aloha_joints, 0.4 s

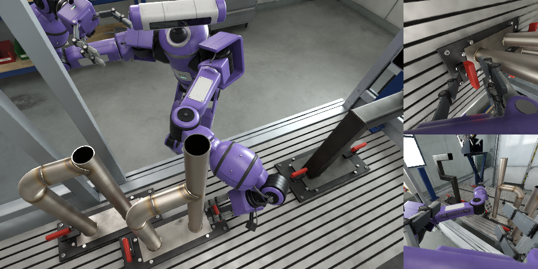R joints 85 69 9 121 -56 71 22, 390 -54 484, 13 96 -26, 94 -20 -28, 128. L joints 118 21 111 84 108 115 -37, 610 380 67, 22 -54 -81, 55 -62 56, 51. Torso joints 445. Camera 869 397 878, -55 -19 -81, -37 93 3
[2.060, 0.362, 1.930, 1.458, 1.878, 2.001, -0.640, 0.40, 1.484, 1.201, 0.156, 2.116, -0.973, 1.237, 0.376, 1.00, 0.445]

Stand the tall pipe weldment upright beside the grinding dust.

[2.293, 0.434, 2.000, 1.549, 1.635, 1.880, -0.878, 0.66, 1.481, 1.184, 0.027, 2.158, -1.122, 1.161, 0.404, 0.69, 0.448]
